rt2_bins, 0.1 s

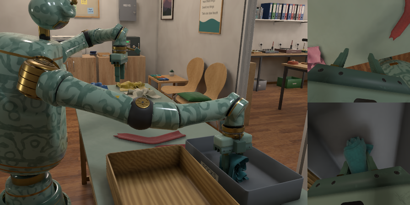R 653 -427 21, 2 -11 -99, 100 2 2, 36. L 419 206 211, 1 0 -100, -50 -87 -1, 60. Base. Camera 163 -1093 469, 30 91 -28, 95 -31 2

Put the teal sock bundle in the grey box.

0 128 128 128 128 128 128 171 128 128 128 128 128 128 117 128 128 128
